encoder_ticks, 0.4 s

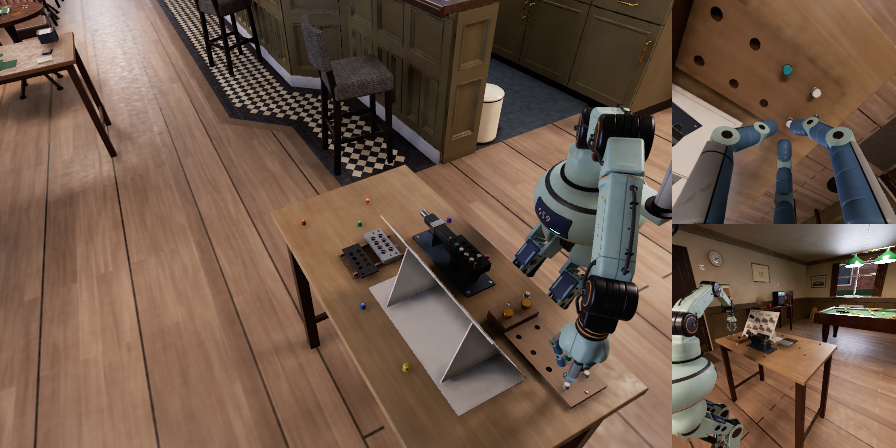R joints -44 52 63 -7 59 -51, 447 451 72, 1 -1 -100, -15 99 -1, 18, tips 0 -17 146, 15 8 146, -15 9 146. Torso joints 277. Base. Camera 1058 739 1003, -24 -70 -67, -92 39 -8
1544,2643,2769,1970,2718,1470,18,0,-17,146,15,8,146,-15,9,146,277,0,0,2048

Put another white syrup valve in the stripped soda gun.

1537,2679,2725,1973,2727,1488,18,0,-17,146,15,8,146,-15,8,146,277,0,0,2048
